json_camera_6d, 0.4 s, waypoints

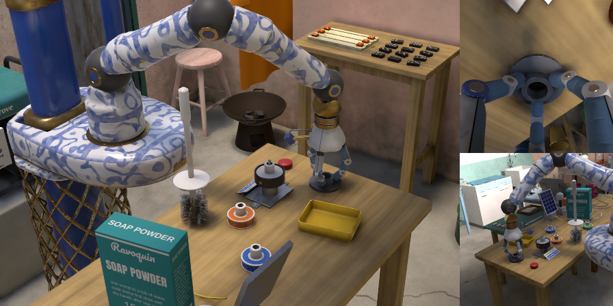R 239 57 1577, 5 85 52, 46 -49 74, 35, tips 0 -24 146, 22 14 147, -22 14 146. Base. Camera 1715, -5 -86 -51
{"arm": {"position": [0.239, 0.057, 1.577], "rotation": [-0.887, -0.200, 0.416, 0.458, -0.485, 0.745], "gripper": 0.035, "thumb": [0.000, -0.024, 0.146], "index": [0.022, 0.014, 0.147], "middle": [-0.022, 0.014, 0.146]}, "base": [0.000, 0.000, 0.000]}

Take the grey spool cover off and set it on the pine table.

{"arm": {"position": [0.237, 0.059, 1.577], "rotation": [-0.887, -0.202, 0.415, 0.459, -0.484, 0.745], "gripper": 0.048, "thumb": [0.000, -0.032, 0.146], "index": [0.029, 0.017, 0.146], "middle": [-0.029, 0.017, 0.146]}, "base": [0.000, 0.000, 0.000]}
